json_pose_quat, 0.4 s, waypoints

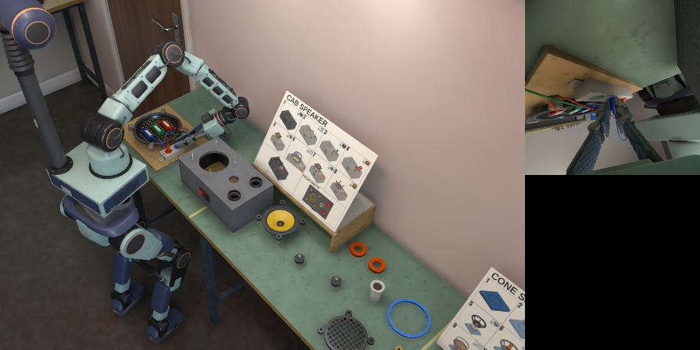R 362 -16 61, -61 61 -51, -70 -71 0, 12. Base. Camera -745 -1190 1532, 56 40 -72, 58 -81 1
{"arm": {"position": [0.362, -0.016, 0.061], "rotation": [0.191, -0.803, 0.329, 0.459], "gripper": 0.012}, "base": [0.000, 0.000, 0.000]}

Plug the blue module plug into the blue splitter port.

{"arm": {"position": [0.361, -0.016, 0.058], "rotation": [0.186, -0.803, 0.331, 0.460], "gripper": 0.000}}
